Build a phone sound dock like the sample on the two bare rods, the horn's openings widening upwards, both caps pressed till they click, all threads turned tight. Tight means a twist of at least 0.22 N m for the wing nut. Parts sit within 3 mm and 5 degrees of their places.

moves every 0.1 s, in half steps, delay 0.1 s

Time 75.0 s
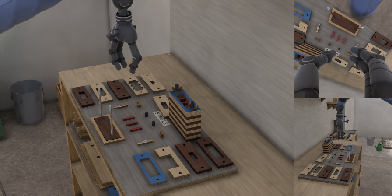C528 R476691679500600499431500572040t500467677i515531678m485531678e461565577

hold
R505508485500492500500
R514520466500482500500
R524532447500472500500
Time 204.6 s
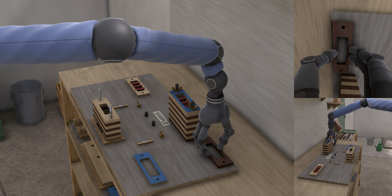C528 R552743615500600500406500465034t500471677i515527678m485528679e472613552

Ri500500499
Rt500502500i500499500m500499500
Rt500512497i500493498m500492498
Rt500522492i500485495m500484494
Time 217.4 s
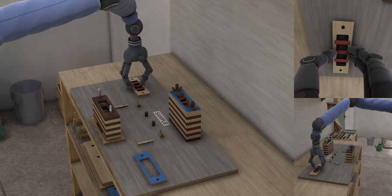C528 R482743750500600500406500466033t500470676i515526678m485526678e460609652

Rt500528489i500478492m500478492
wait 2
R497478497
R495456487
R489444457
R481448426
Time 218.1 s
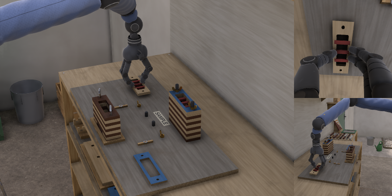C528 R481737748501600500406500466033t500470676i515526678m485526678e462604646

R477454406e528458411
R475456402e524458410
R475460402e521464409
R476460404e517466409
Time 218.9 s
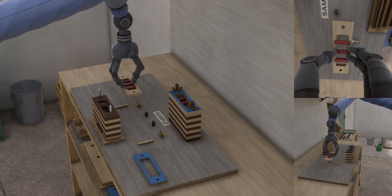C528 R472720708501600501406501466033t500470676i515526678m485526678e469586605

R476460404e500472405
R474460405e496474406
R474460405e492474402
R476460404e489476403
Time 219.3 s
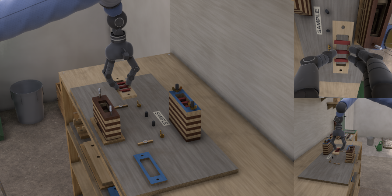C528 R468712688501600501406501466033t500470676i515526678m485526678e468580585

R477460408e486478406
R479464418499498503500e484482414
R483472438
R487482458498500501500
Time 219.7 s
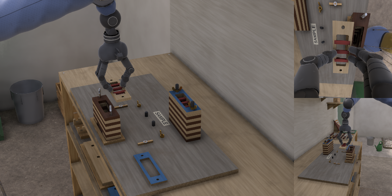C528 R463705669500600501406501465033t500470676i515526678m485526678e465575567

R492490481
R496494495
hold
hold
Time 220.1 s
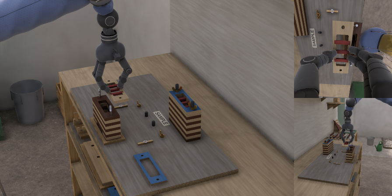C528 R462703665500600500406500465033t500470676i515526678m485526678e464575564

hold
hold
R472500485
R450500473
R450500473
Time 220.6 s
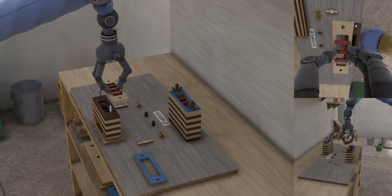C528 R459704663500600500406500465033t500470676i515526678m485526678e464575562

R465498482e498500484
R480502493e500502494
R491504499e501506497
R496506502e503510497
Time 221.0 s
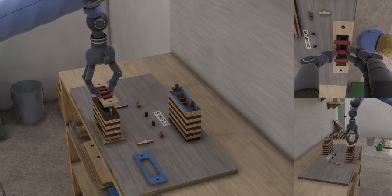C528 R453704660500600500406501465033t500470676i515526678m485526678e464575560

R498504501e503508497
R498506501
R498506501
hold
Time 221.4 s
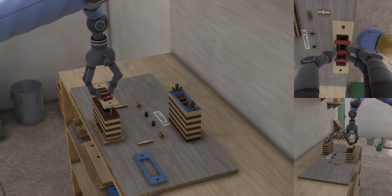C528 R453706660500600500406500465033t500470676i515526678m485526678e464576561

hold
R496498502
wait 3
R498500501502500504500
R500506500502500506500
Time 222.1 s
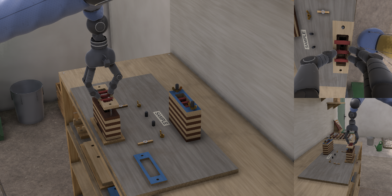C528 R453707660499600501406499465033t500470676i515526678m485526678e464577560

R502510499503500507500
R502514499502500506500
R500518500502500504500
R498522501
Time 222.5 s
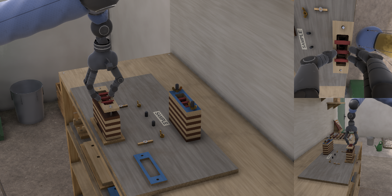C528 R454710659495600502406496465033t500470676i515526678m485526678e466580558

R496522502498500496500
R494520502497500493500
R494514502497500493500
R494510502498500494500
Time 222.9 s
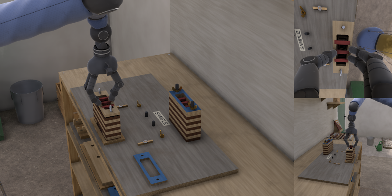C528 R454715660498600501406498465033t500470676i515526678m485526678e467582561

R496504502
R496500502499500498500
hold
hold
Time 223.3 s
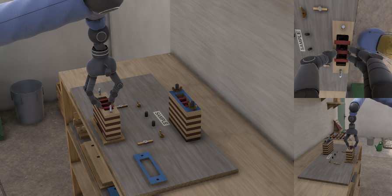C528 R453715660500600500406500465033t500470676i515526678m485526678e467582563

R496500502t500526490i500481493m500481493
Rt500515495i500490496m500490496
Rt500502499i500501499m500501499
Rt500497500i500505500m500505500
Ri500506500m500506500
Rt500496501
Rt500497501m500502500
Rt500497501i500501500
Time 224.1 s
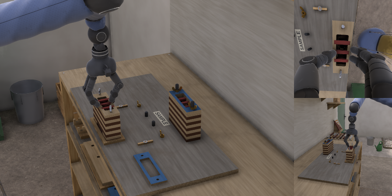C528 R453716660500600500406500465041t500468676i515532678m485532678e467583562

Ri500499500
Ri500499500
R498486501e495490493
R498464501e489476489
R507446486t500500499e483472468
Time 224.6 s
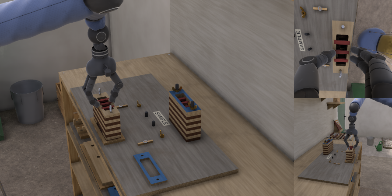C528 R454714659500600500406500465043t500466677i515531678m485532678e466580562

R523440460t500501499e476476436
R537452433e472486414
R547472418t500501500e472500405
R552492416e476514410
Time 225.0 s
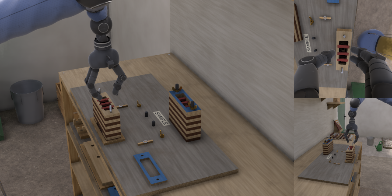C528 R460704650500600501406500465042t500467676i515531678m485532678e460576546

R552510416e479524418
R551524419e482532423
R547536420e483536431
R546544423e484540435
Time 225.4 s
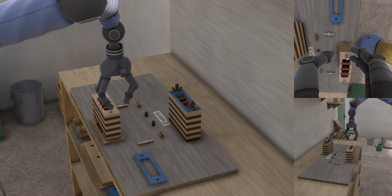C528 R471707632499600501406499465042t500467676i515531678m485532678e456582530

R546548423e486544439
R546548423e486542443
R545548425e486548443
R545550425e486568439
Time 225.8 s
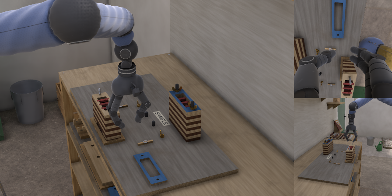C528 R481718615499600501406499465042t500467676i515531678m485532678e453590518

R547550425e485568441
R545548425
R539544432
R529542449
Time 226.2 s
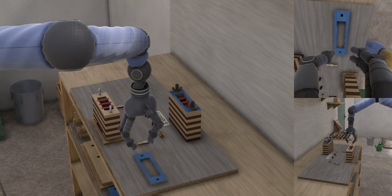C528 R491729599499600501406499465042t500467676i515531678m485532678e450601507

R515538472
R503524492e503530497
R500510500
hold
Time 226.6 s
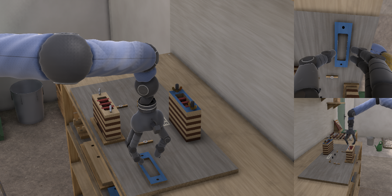C528 R495736594499600500406499465042t500467676i515531678m485532678e449606505

hold
R496496502499500498500
hold
hold
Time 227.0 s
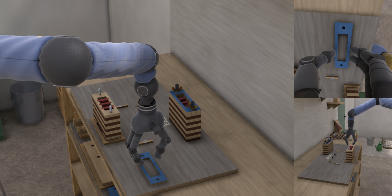C528 R495736594500600500406500465042t500467676i515531678m485532678e449606505

R497516499
R497534499e506534498
R497538499e505542496
R497526499e502536495
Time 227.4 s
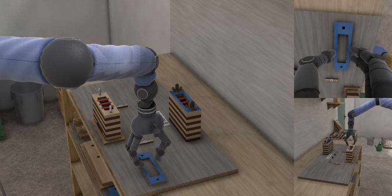C528 R495741594500600500406500465042t500467676i515531678m485532678e450611505

hold
R496500502
hold
hold
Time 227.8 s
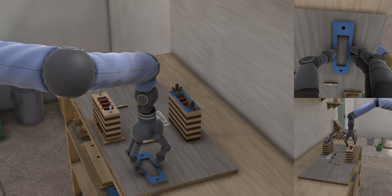C528 R495744593500600500406500465042t500467676i515531678m485532678e450613505

hold
Rt500504500i500495500m500495500
hold
Rt500504500i500495500
Rt500504500i500495500m500495500
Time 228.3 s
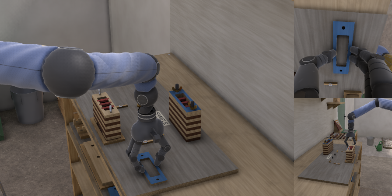C528 R495743593500600500406500465036t500470676i515529678m485529678e450613505

Rt500499500i500495500m500495500
Ri500494500
Ri500494500m500495500
Ri500494500m500501500
